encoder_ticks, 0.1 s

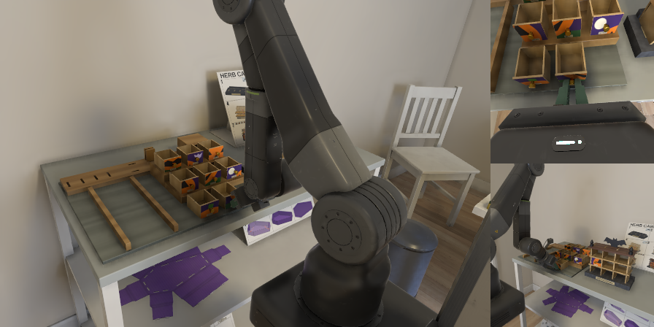R joints -5 49 135 5 -50 1, 433 -47 34, 71 0 -71, -1 -100 0, 10. Torso joints 469. Base. Camera -162 448 547, 68 -58 -45, -62 -78 7
1989,2610,3587,2106,1483,2056,10,469,0,0,2048

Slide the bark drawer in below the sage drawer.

1990,2602,3588,2105,1489,2055,0,469,0,0,2048
